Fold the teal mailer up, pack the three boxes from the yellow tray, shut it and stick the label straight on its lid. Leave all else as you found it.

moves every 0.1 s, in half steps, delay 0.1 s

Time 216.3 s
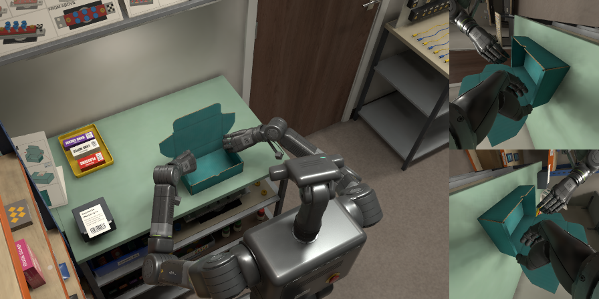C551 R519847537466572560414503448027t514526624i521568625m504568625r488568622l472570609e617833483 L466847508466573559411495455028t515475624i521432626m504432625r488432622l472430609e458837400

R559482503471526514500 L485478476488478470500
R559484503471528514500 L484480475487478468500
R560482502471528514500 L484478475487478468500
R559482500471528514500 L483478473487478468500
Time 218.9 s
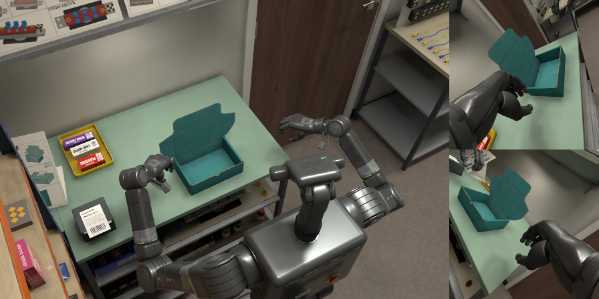C551 R567835537462591518418458539028t515526624i521568625m504568625r487569622l472571609e648834465 L456836490511597523459526413028t515475624i521432625m504432625r487431621l472429609e455836396

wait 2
L468506499497486499500
L439514501496472500500
L418520502496464500500
L418520502496464500500
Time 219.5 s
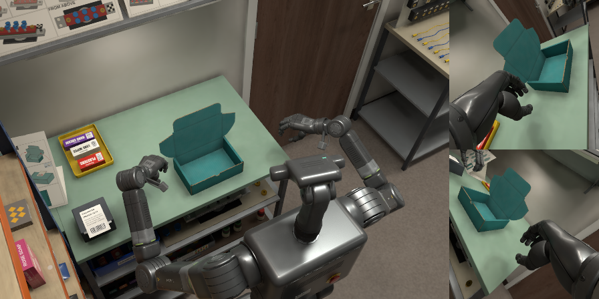C551 R567835537462591518418458539028t515526624i521568625m504568625r487569622l472571609e649834465 L447838491508597523471524407028t515475624i521432625m504432625r487431621l472429609e454836395

L417520504496464500500
L423518502496466500500
L448512500498476501500
hold
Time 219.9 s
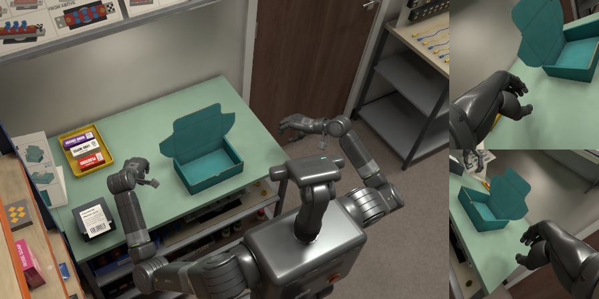C551 R567835537462591518418458539028t515526624i521568625m504568625r487569622l472571609e649834465 L432842491504598521492521403028t515475624i521432625m504432625r487431621l472429609e453835395

hold
hold
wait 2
L498498497 B500500499
L498498494 B500500498
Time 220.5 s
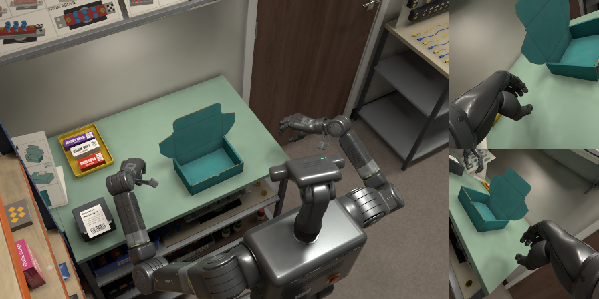C551 R567835537462591518418458539028t515526624i521568625m504568625r487569622l472571609e649834465 L432842491503598521493521403028t515475624i521432625m504432625r487431621l472429609e453835395

L497498492 B500501497
L497498492500498500500 B500501496
L495498489 B501501495
L494498487500496500500 B501501495
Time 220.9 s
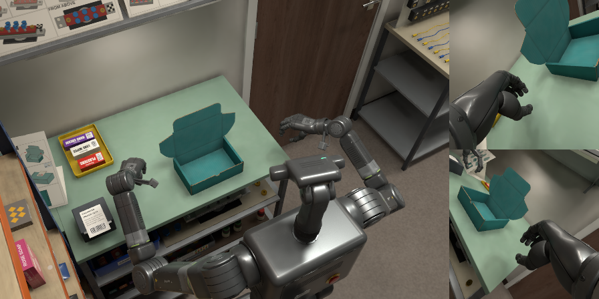C551 R568835537462591518418458540028t515526624i521568625m504568625r487569622l472571609e649834464 L432842492503598521492521403028t515475624i521432625m504432625r487431621l472429609e452835395

L493498485 B501502494
L492498484500496500500 B500502492
L491498482 B501502491
L491498479500496500500 B501501491
